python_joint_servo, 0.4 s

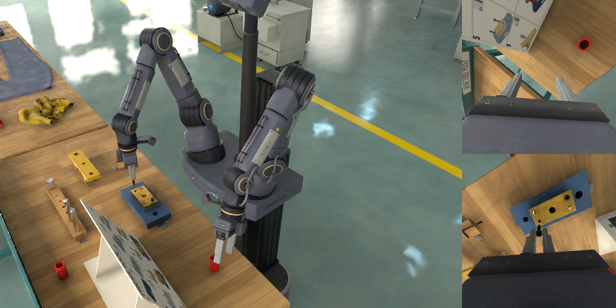R joints -25 24 -20 118 -18 43 44, 385 -178 137, 0 0 -100, 41 91 0, 12. L joints -25 5 -45 126 -43 24 125, 398 363 181, 38 18 -91, -84 -33 -42, 70. Torso joints 578. Base. Camera 911 948 1087, -55 -60 -58, -75 66 2
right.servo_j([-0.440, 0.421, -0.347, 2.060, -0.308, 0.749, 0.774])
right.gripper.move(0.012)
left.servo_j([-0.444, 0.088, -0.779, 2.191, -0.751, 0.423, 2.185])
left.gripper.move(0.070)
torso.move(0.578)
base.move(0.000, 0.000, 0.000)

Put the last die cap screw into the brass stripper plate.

right.servo_j([-0.412, 0.467, -0.340, 2.077, -0.313, 0.685, 0.738])
right.gripper.move(0.000)
left.servo_j([-0.445, 0.086, -0.779, 2.192, -0.753, 0.423, 2.187])
